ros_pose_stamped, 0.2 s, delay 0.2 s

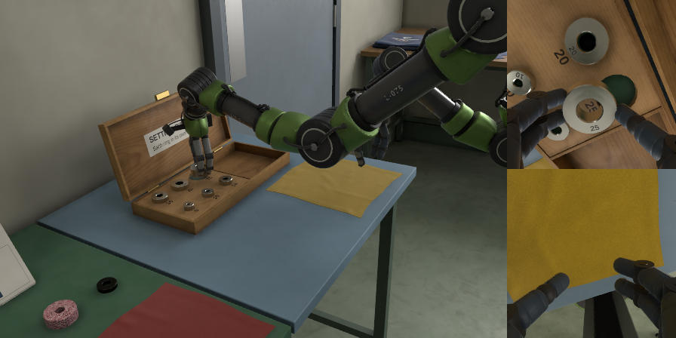R 385 -87 82, 0 0 -100, -26 -97 0, 44, tips 0 -31 145, 12 30 147, -12 31 147. L 754 144 79, -1 0 -100, 82 -58 -1, 46, tips 0 31 145, 12 -32 147, -12 -32 147. Base. Camera -41 1047 625, 52 -74 -43, -83 -55 -6
right_pose: {position: {x: 0.3854, y: -0.0871, z: 0.0823}, orientation: {x: 0.991, y: -0.130, z: -0.001, w: 0.001}}
right_gripper: {position: 0.0445}
right_thumb: {thumb_x: 0.0000, thumb_y: -0.0311, thumb_z: 0.1453}
right_index: {index_x: 0.0115, index_y: 0.0303, index_z: 0.1467}
right_middle: {middle_x: -0.0115, middle_y: 0.0306, middle_z: 0.1466}
left_pose: {position: {x: 0.7544, y: 0.1443, z: 0.0788}, orientation: {x: -0.888, y: -0.461, z: 0.005, w: 0.003}}
left_gripper: {position: 0.0456}
left_thumb: {thumb_x: 0.0000, thumb_y: 0.0306, thumb_z: 0.1454}
left_index: {index_x: 0.0115, index_y: -0.0320, index_z: 0.1469}
left_middle: {middle_x: -0.0115, middle_y: -0.0321, middle_z: 0.1465}
base: {forward: 0.0000, left: 0.0000, turn_left: 0.000}

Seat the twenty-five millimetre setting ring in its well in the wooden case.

right_pose: {position: {x: 0.3853, y: -0.0874, z: 0.0824}, orientation: {x: 0.991, y: -0.130, z: -0.002, w: 0.001}}
right_gripper: {position: 0.0442}
right_thumb: {thumb_x: 0.0000, thumb_y: -0.0304, thumb_z: 0.1452}
right_index: {index_x: 0.0115, index_y: 0.0298, index_z: 0.1467}
right_middle: {middle_x: -0.0115, middle_y: 0.0307, middle_z: 0.1465}
left_pose: {position: {x: 0.7831, y: 0.1257, z: 0.0693}, orientation: {x: -0.887, y: -0.461, z: -0.001, w: 0.000}}
left_gripper: {position: 0.0307}
left_thumb: {thumb_x: 0.0000, thumb_y: 0.0172, thumb_z: 0.1424}
left_index: {index_x: 0.0115, index_y: -0.0202, index_z: 0.1447}
left_middle: {middle_x: -0.0115, middle_y: -0.0212, middle_z: 0.1445}
base: {forward: 0.0000, left: -0.0002, turn_left: 0.000}
